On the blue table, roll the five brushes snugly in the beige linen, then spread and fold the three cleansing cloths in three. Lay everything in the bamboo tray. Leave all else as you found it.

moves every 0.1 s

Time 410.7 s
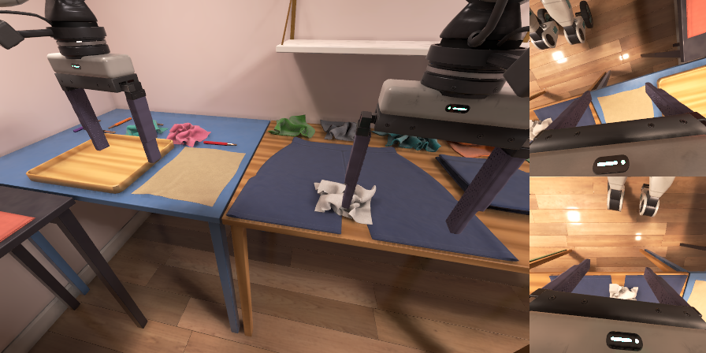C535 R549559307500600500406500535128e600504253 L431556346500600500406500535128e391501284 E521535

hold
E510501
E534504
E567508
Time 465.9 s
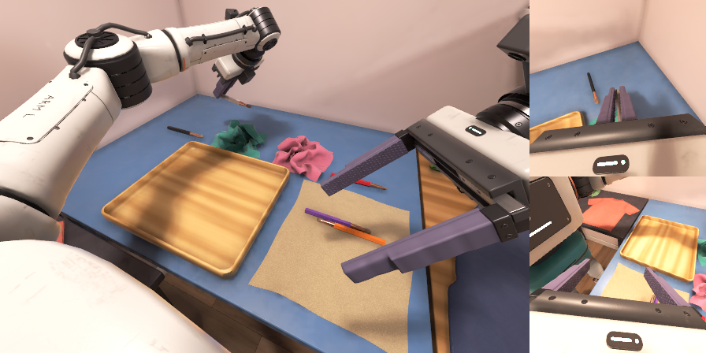C542 R521557291421562496510520597128e611508229 L465568419448569550565493576011e446526332 E532542

R475472517479527523500e504501494
R479470522480525522500e503499494
R484470525483524521500e501497495
R491473529485524520500e500495495
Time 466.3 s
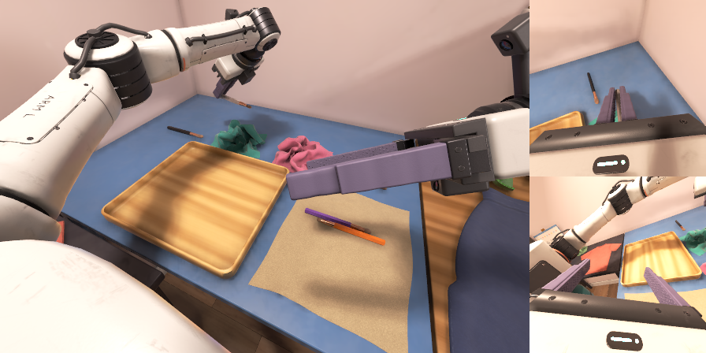C542 R511545300407534515533555577128e611507226 L465568419448569550565493576011e446526332 E532542

R497476533487524518500e499494496
R503479536488524515500e499494496
R511485539488525513500e499494496
R520490543488527511500e499495497
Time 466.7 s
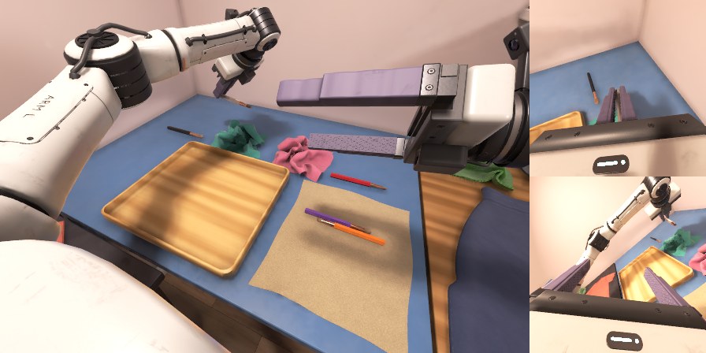C542 R513536316412518545541577549128e611504225 L465568419448569550565493576011e446526332 E532542

R531497547487529509500e500497497
R543504548485532507500e500499498
R555511546483533505500
R563516540482533504500e503504499
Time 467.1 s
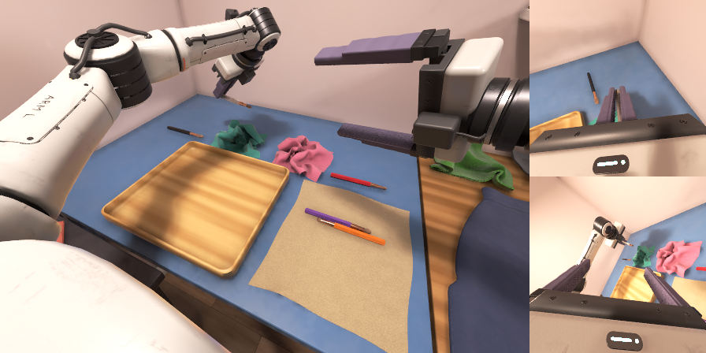C542 R531538337439524576545589508128e610502224 L465568419448569551565493576011e446526332 E532542

R568519531481532503500e504507500
R571522521480530502500e505507499
R570523510479528502500e504506499
R568523500479527503500e503505499
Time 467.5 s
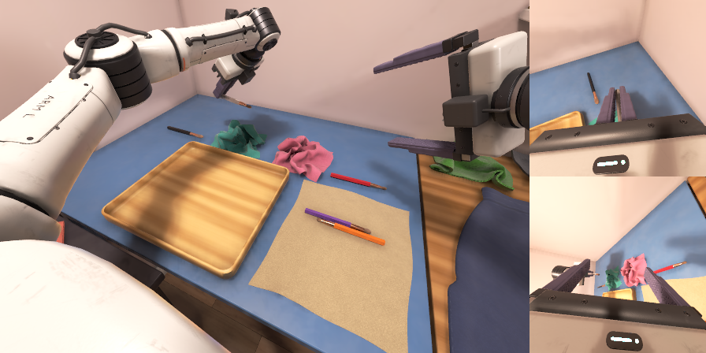C542 R561547347476548584535585461128e612505224 L465568419448569551565493576011e446526332 E532542

R564523491479526503500e502503499
R559522483479524503500e502502499
R552521476480522503500e502502498
R545520470480521504500e501501498
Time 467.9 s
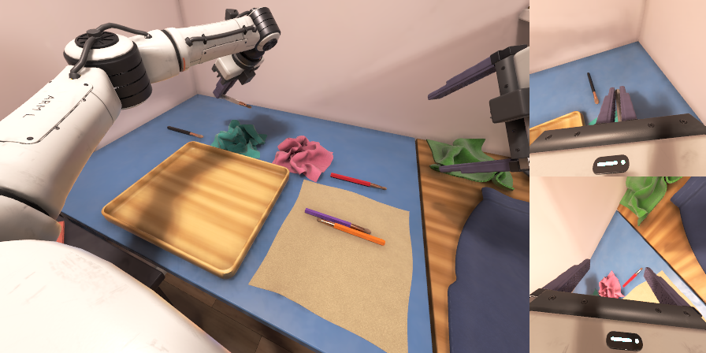C542 R587557340501572569510569428128e613506223 L465568419448569551565493576011e446526332 E532542

R538517466480519504500e501501499
R531513464481517504500e501501499
R525511463482515505500e501501499
R520508463482513505500e501502499
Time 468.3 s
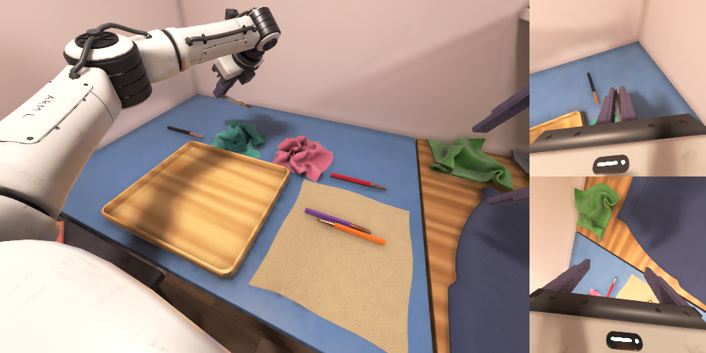C542 R601564324509590544484545412128e614507222 L465568419448569550565493576011e446526332 E532542

R515505464483511505500e501502500
R510503466485510505500e501501500
R508502468486509504500
R505500471487507504500
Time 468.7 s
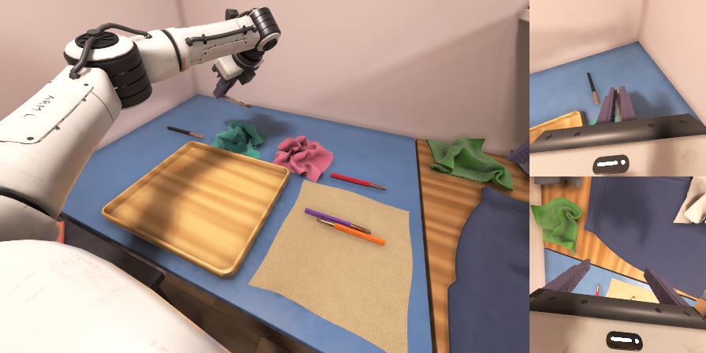C542 R606566308507598520467521408128e614508221 L465568419448569551565493576011e446527332 E532542

R503498474489505504500
R502498478491504504500
R502498481492504503500
R501498485493503502500e500503502
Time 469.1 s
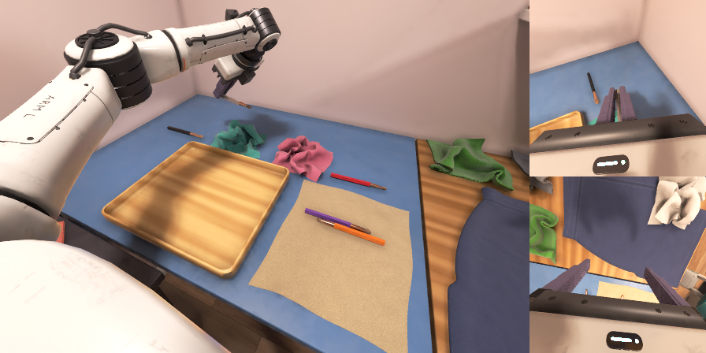C542 R607565298502600505460506408128e615508221 L465568419448569551565493576011e446527332 E532542

R500498489495502502500
R500499493497501501500
R501500497498501500500
hold
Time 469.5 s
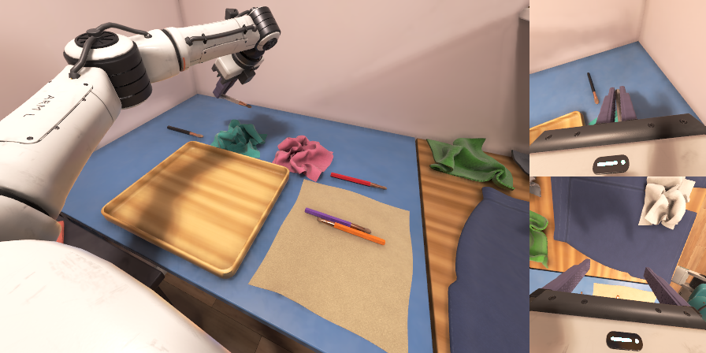C542 R608564295500600500458500409128e615508221 L465568419448569550565493576011e446526332 E532542

R500500500
hold
hold
L504501493
L509502484500499500500
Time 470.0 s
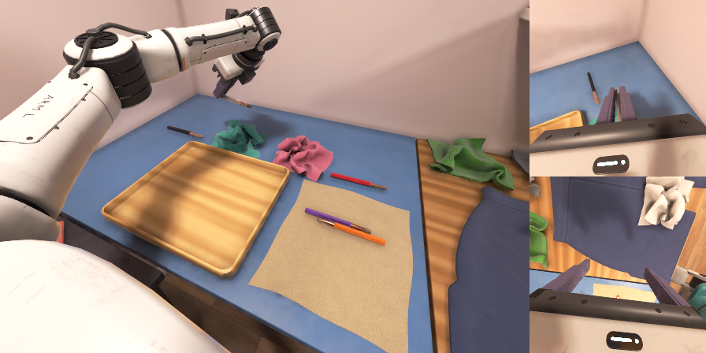C542 R608564295500600500458500409128e615508221 L465568418449569551565493576011e446526332 E532542

L515502475500498500500
L520503468500497500500
L523505462499497500500
L524506459499497500500e507496500
